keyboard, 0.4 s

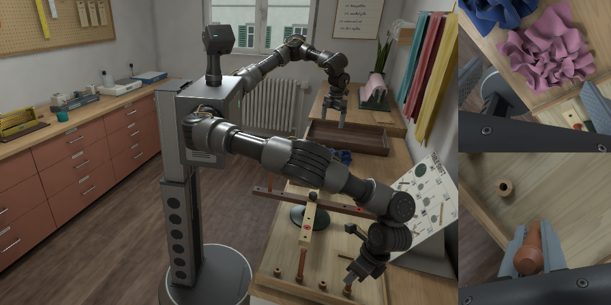R 352 708 596, -20 96 22, 73 0 68, 15. L 507 517 1361, 0 100 0, 42 0 -91, 110. Base. Camera 789, 0 45 89, 100 0 0

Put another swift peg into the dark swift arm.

R> d1 r29 w2 x15
